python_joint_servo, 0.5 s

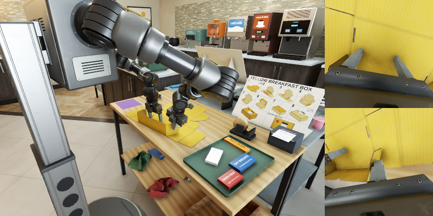R joints 56 36 -94 101 -45 -28 -44, 452 -150 840, 17 32 -93, 6 -95 -32, 0. L joints 62 6 -105 72 -60 -30 -22, 497 65 796, 17 1 -98, 8 -100 0, 85. Torso joints 876. Base. Camera -181 -748 1349, 61 68 -41, 73 -68 -2
right.servo_j([0.980, 0.633, -1.648, 1.760, -0.785, -0.486, -0.774])
right.gripper.move(0.000)
left.servo_j([1.089, 0.106, -1.837, 1.260, -1.050, -0.523, -0.390])
left.gripper.move(0.085)
torso.move(0.876)
base.move(0.000, 0.000, 0.000)

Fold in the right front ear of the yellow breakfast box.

right.servo_j([0.904, 0.540, -1.629, 1.737, -0.697, -0.505, -0.779])
left.servo_j([1.078, 0.104, -1.848, 1.236, -1.022, -0.516, -0.420])
torso.move(0.875)
